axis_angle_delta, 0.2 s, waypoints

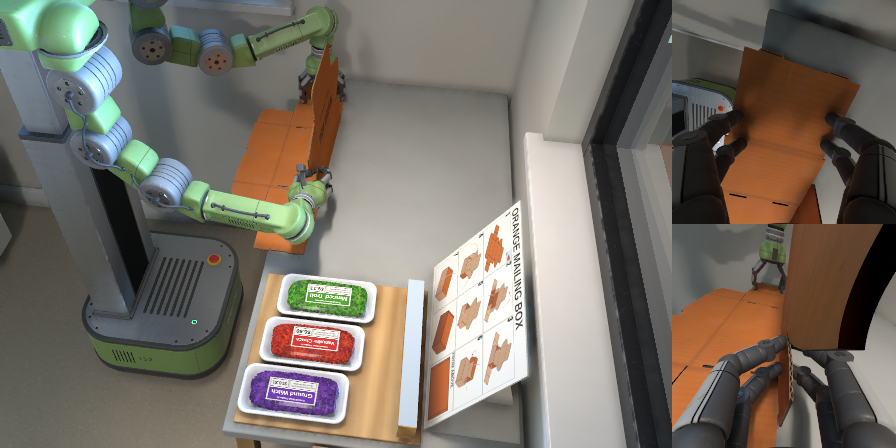R 528 -29 856, 8 94 -33, 97 0 24, 0, tips 19 -3 143, 18 10 146, -18 5 147, -18 -8 147. L 478 378 797, 0 0 -100, 97 23 0, 90, tips 18 53 147, 18 -53 147, -18 -53 147, -18 53 146. Base. Camera 725 -1274 2104, -8 66 -75, 99 13 1

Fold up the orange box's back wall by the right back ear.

right position: -1.4 0.3 -0.9; rotation: -0.47 -0.80 0.37 13.5; gripper: 0.0; thumb: -0.1 1.4 -0.7; index: 0.0 -3.4 -1.9; middle: 0.0 -3.1 -2.2; ring: 0.0 3.9 -3.1
left position: -0.1 -0.1 -1.0; rotation: -0.02 -0.35 0.94 0.6; gripper: 7.5; thumb: 0.0 0.0 0.0; index: 0.0 0.6 0.1; ring: 0.0 0.4 0.1
base: 0.0 0.0 0.0
